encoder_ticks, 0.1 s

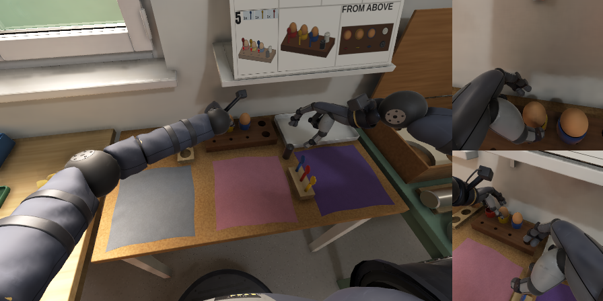R joints 0 83 -6 121 -96 40 -146, 470 -291 193, 2 48 -88, 99 8 7, 66, tips 15 6 124, 24 87 125, 6 87 125, -10 40 66, -21 39 60. L joints 66 1 -85 65 15 -61 120, 685 -110 85, 34 -45 -82, -88 -47 -10, 65, tips 15 -6 125, 23 -87 126, 6 -87 125, -10 -40 66, -22 -39 59. Torso joints 665. Base. Head -10 52. Camera 124 -14 609, 61 -11 -79, -17 -98 0
2048,2988,1979,3429,958,2505,386,66,15,6,124,24,87,125,6,87,125,-10,40,66,-21,39,60,2795,2057,1077,2783,2214,1356,3408,65,15,-6,125,23,-87,126,6,-87,125,-10,-40,66,-22,-39,59,665,0,0,2048,1934,2640

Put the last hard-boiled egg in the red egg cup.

2049,2988,1979,3429,958,2506,387,65,15,7,124,24,87,125,6,87,125,-10,40,65,-21,39,60,2795,2089,1080,2833,2217,1337,3407,66,15,-6,125,23,-87,126,6,-87,125,-10,-41,66,-21,-39,59,665,0,0,2048,1934,2640
